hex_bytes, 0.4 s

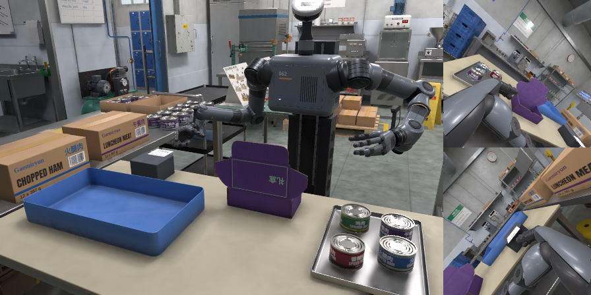R -145 438 1395, 44 8 -90, -90 10 -43, 96, tips 17 -13 122, 29 106 123, 6 107 125, -13 41 82. L 434 369 1087, -96 20 19, 20 3 98, 96, tips 17 13 122, 29 -106 123, 6 -107 125, -13 -40 66. Base. Camera 1371, -1 32 95, 100 2 0

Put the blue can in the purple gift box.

82981F8347F77AF7FF00080083080C8007DA80D8007CD8008068047D67FD7D48048647CF849000800800800800800800800800800800800800800800800
